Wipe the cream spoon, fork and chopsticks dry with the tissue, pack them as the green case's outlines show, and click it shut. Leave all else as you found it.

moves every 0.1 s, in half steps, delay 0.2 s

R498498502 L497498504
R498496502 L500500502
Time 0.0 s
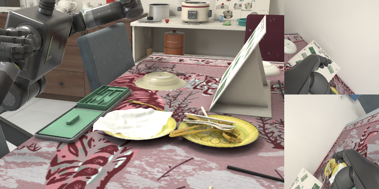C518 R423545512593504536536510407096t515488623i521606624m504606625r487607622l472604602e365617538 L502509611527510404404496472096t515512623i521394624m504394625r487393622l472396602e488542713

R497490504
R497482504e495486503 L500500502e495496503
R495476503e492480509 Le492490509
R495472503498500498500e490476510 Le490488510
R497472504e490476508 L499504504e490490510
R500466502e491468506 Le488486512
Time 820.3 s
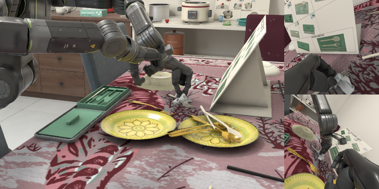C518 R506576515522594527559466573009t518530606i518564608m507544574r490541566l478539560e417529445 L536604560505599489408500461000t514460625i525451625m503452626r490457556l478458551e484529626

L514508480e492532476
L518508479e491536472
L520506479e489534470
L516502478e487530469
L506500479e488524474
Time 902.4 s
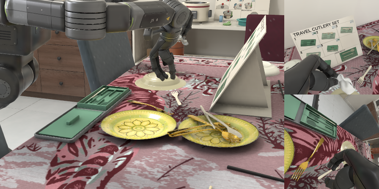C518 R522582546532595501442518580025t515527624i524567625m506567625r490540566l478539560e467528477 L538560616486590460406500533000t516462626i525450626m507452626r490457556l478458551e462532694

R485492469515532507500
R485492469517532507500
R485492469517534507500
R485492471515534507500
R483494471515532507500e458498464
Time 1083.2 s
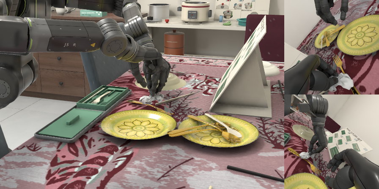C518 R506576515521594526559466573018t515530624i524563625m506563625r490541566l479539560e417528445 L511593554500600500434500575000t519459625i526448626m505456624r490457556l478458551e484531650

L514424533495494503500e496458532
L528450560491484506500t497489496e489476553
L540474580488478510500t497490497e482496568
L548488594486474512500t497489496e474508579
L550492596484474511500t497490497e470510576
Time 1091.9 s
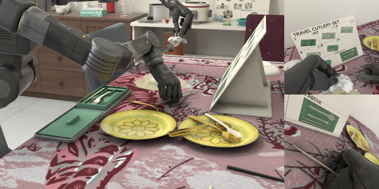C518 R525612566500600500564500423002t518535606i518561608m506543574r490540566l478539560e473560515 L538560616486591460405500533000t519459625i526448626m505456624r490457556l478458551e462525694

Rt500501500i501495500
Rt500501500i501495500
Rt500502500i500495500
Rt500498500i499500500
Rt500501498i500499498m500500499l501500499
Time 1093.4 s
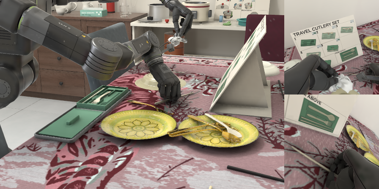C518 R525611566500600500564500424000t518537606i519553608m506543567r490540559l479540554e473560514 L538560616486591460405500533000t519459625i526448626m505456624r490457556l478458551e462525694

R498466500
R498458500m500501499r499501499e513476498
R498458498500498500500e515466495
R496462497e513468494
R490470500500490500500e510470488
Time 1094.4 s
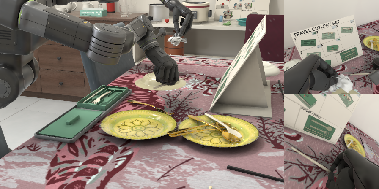C518 R521596567500600500580500440000t518537606i519553608m506544564r490541558l479541552e477547506 L538560616486591460405500533000t519459625i526448626m505456624r490457556l478458551e462525694

R464492506500460500500
R467494504500462500500
R469494505502462500500e492488466
R469494503502462500500
R469494503500462500500
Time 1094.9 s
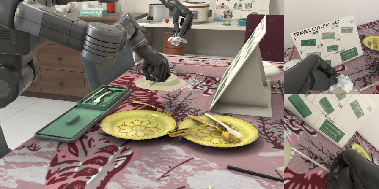C518 R513595568500600500596500471000t518537606i519553608m506544564r490541558l479541552e474545497 L538560616486591460405500533000t519459625i526448626m505456624r490457556l478458551e462525694

R469496505500462500500
R469496505500462500500e483504469
R469496505502462500500
R469498505502462500500
R471500503500462500500
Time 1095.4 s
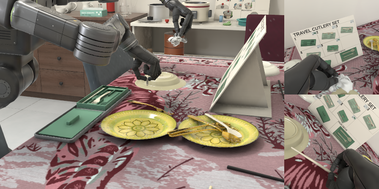C518 R505594570500600500600500505000t518537606i519553608m506544564r490541558l479541552e471545489 L538560616486591460405500533000t519459625i526448626m505456624r490457556l478458551e462525694

R471500503500462500500
R471500505500462500500
R471502505500462500500
R471502505500462500500e490488478
R471504505502462500500e490486478
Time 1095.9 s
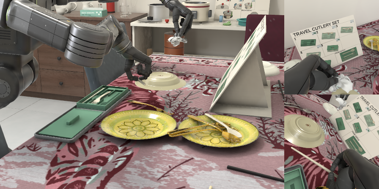C518 R497595571501600499592500539000t518537606i519553608m506544564r490541558l479541552e467544482 L538560616486591460405500533000t519459625i526448626m505456624r490457556l478458551e462525694

R471506505502462500500
R471506505500464500500
R473506505500464500500
R473506505500462500500
R473506505500462500500
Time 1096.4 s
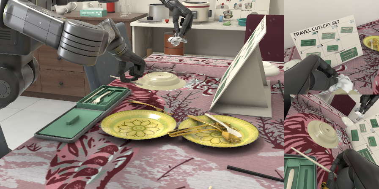C518 R490597573501600499573500568000t518537606i519553608m506544564r490541558l479541552e465541477 L538560616486591460405500533000t519459625i526448626m505456624r490457556l478458551e462525694

R472506507500462500500
R470508507500462500500
R473508505500462500500
R473506505500462500500e504480499
R479504504502470500500e504482501
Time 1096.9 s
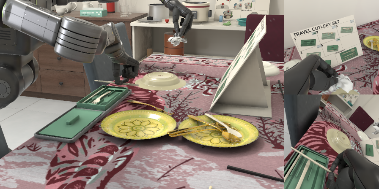C518 R483599575501600499545500589000t518537606i519553608m506544564r490541558l479541552e464539476 L538560616486591460405500533000t519459625i526448626m505456624r490457556l478458551e462525694

R487502502
hold
hold
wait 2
R500508498499500504500
R503518496501502506500
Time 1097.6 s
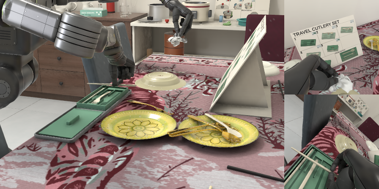C518 R480600575501600500533499594000t518537606i519553608m506544564r490541558l479541552e464536475 L538560616486591460405500533000t519459625i526448626m505456624r490457556l478458551e462525694

R503522496
R501518496501502504500
R500514498
R498510500
R498506500
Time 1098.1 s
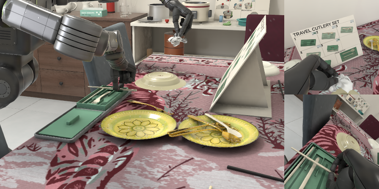C518 R481605575497600501534500594000t518537606i519553608m506544564r490541558l479541552e464539476 L538560616486591460405500533000t519459625i526448626m505456624r490457556l478458551e462525694

R498500500
hold
hold
Rt500502500i500498499
Rt501500500i500499500
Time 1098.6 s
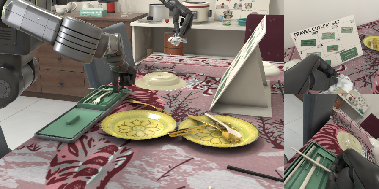C518 R481606575497600501534500594000t518537606i519553608m506544564r490541558l479541552e464539476 L538560616486591460405500533000t519459625i526448626m505456624r490457556l478458551e462525694

Rt500499500i500501500
Rt500498500i500502500
Rt500497500i500503500
Rt500497500i500503500
Rt500495501i499507500m500499504r500500502l500499502
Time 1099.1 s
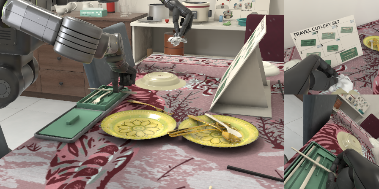C518 R481606575497600501534500594000t518535606i519555608m506544564r490541558l479541552e464539476 L538560616486591460405500533000t519459625i526448626m505456624r490457556l478458551e462525694

Rt500498500m500500506r500499504l501498503
Rm500500506l500498505
Rm500500506
Rr500500502l500500503
Rm500500502r500500502
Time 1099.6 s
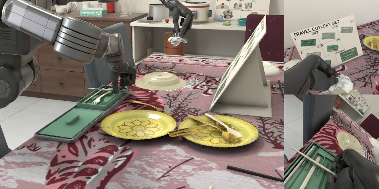C518 R481606575497600501534500594007t518531607i518562608m506544570r490540561l479539556e464539476 L538560616486591460405500533000t519459625i526448626m505456624r490457556l478458551e462525694

Rm500500502r500500502l501500502
Rm500500501r500500502
Rr500500502
R498496500r500500502
R498488500
R500478498
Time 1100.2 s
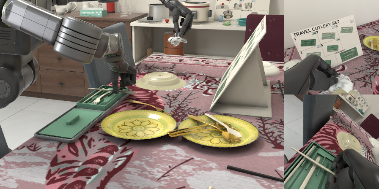C518 R481606575497600501534500594006t518532606i518563608m506543574r490540565l479539559e464539476 L538560616486591460405500533000t519459625i526448626m505456624r490457556l478458551e462525694

R507472497500500498500
R513470494
R522468490498500498500
R531466485499498496500
R537464484499498496500
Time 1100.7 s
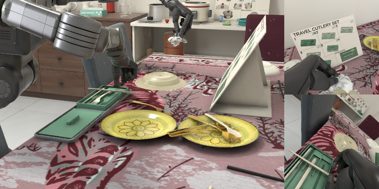C518 R484599574498600501534500594006t518532606i518563608m506543574r490540566l479539559e464535475 L538560616486591460405500533000t519459625i526448626m505456624r490457556l478458551e462525694

R535466486499498496500
R522478490
hold
hold
hold
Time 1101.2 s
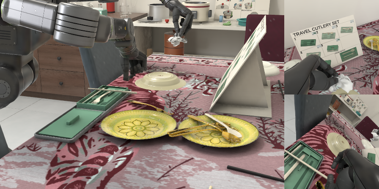C518 R491593571501600500533500594006t518532606i518563608m506543574r490540566l479539559e464530474 L538560616486591460405500533000t519459625i526448626m505456624r490457556l478458551e462525694

hold
Re503494505
R498500502
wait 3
Rt500499501i500501502m500500501
Rt500492509i499510511m499501510
Rt501478517i499524517m498515535
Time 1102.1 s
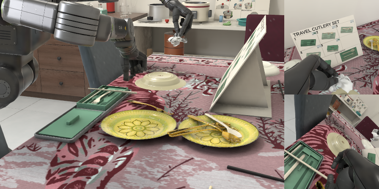C518 R491593571501600500533500594007t518531607i518563608m506543574r490540566l479539559e464530474 L538560616486591460405500533000t519459625i526448626m505456624r490457556l478458551e462525694

Rt500465516i503536513m498537547
Rt498468509i506531505m499558539
Rt498478501m501544518
Rt498489498i504507499m502527502
Rm502512499
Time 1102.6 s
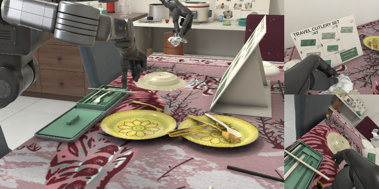C518 R491593571501600500533500594092t516493625i522604625m504594626r490540566l479539559e464530474 L538560616486591460405500533000t519459625i526448626m505456624r490457556l478458551e462525694

hold
hold
R498510498t499506501i500494501m500492500
R498518498t499511502i500488501m500488500
R496516497t500513501i500489500m500488500
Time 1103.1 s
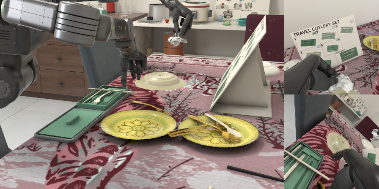C518 R491594571501600500533500594096t515489623i524603625m506605625r490540566l479539559e464530474 L538560616486591460405500533000t519459625i526448626m505456624r490457556l478458551e462525694

Rt500513500m500489500
R498498500t500510500i500494499m500488500
Rt500511500i500489500m500488500
Rt500513500i500488500m500488500
Ri500488500m500488500
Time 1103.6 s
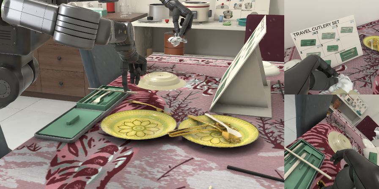C518 R491596571501600500533500594063t515508625i523587625m506584625r490540566l479539559e464531474 L538560616486591460405500533000t519459625i526448626m505456624r490457556l478458551e462525694

Rt500510500i500488500m500488500
Rt500509500i500488500m500488500
R500498500t500509500i500488500m500495500
Rt500510500i500494500m500494500
Rt500504500i500495500
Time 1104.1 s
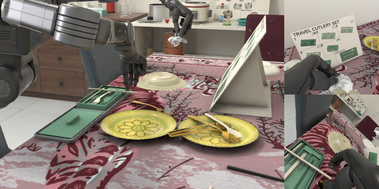C518 R491596571501600500533500594029t515523625i523568626m506567626r490540566l479539559e464531474 L538560616486591460405500533000t519459625i526448626m505456624r490457556l478458551e462525694

Rt500504500
Rt500503499i500496499m500498499
Rt500502499i500499499
Rt500501500i500501500
hold
Rm500500501
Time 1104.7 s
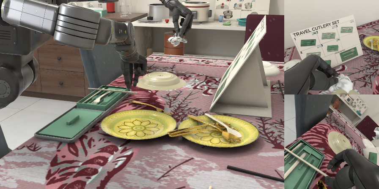C518 R491596571501600500533500594018t515530624i523564625m506563625r490540566l479539559e464531474 L538560616486591460405500533000t519459625i526448626m505456624r490457556l478458551e462525694

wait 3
R498508500
R498520500
R496524499
R498520500
R498516500
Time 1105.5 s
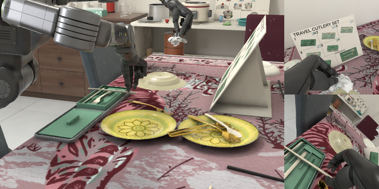C518 R491600571501600500533500594018t515530625i523564625m506563626r490540566l479539559e464533474 L538560616486591460405500533000t519459625i526448626m505456624r490457556l478458551e462525694

R498512500
hold
hold
hold
Rt500506500i500495500m500494500
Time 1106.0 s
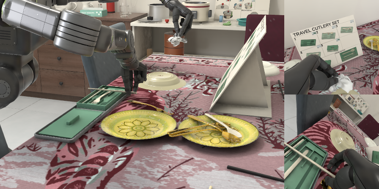C518 R491603571501600500533500594018t515530625i523564625m506563626r490540566l479539559e464535475 L538560616486591460405500533000t519459625i526448626m505456624r490457556l478458551e462525694

hold
Ri500495500m500494500
Rt500505500i500495500m500494500
Rt500505500i500495500m500494500
Rt500505500i500494500m500494499
Rt500504498i500498499m500497498
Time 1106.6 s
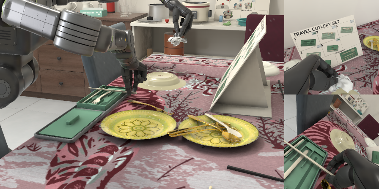C518 R491602571501600500533500594004t515537625i524557626m506555626r490540566l479539559e464535475 L538560616486591460405500533000t519459625i526448626m505456624r490457556l478458551e462525694

Rt501511496i499496498m500495497r500500498l500500498
Rt502518493i498494497m499493496r500500497
Rt502519493i498493497m499492496l501500497
Ri498492497m499491495r500500497
Rr500500497l501501497
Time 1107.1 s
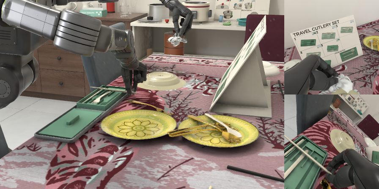C518 R491602571501600500533500594001t516538624i523556625m506554626r490540563l479539557e464535475 L538560616486591460405500533000t519459625i526448626m505456624r490457556l478458551e462525694

hold
Rr500500497l500500498
Rl500500498
R498498500498500500500r500501497l500500498
R500498502487500504500
R501498504474500510500t501518493r500501498l500501498
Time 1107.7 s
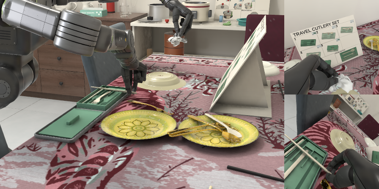C518 R491603571501600499533500594001t516538624i523556625m506553625r490540559l479540553e464535475 L538560616486591460405500533000t519459625i526448626m505456624r490457556l478458551e462525694

R501498506467500512500
R501498506465500512500e543468565
R499498504465500512500r500501499l500501499
R499498504466500510500 L496496499
R499500504466500510500
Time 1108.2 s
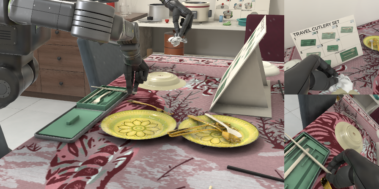C518 R491602571491596472531529590001t516539624i523556625m507554626r490541557l478541551e474528488 L538560616486591460405500533000t519459625i526448626m505456624r490457556l478458551e462525694

R499500504466500510500r499502499
R499500504465500512500
R501500504465500512500
R501502504466500510500
R500502502466500510500
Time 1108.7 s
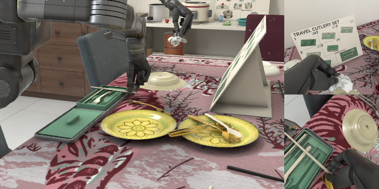C518 R491602571481581444527559576001t516539624i523556625m507554626r490543555l478541551e481525507 L538560616486591460405500533000t519459625i526448626m505456624r490457556l478458551e462525695

R500502502468500510500
R500504502467500512500e507502576
R500504502465500512500
R500504502468500509500e499522565
R498504502481500505500
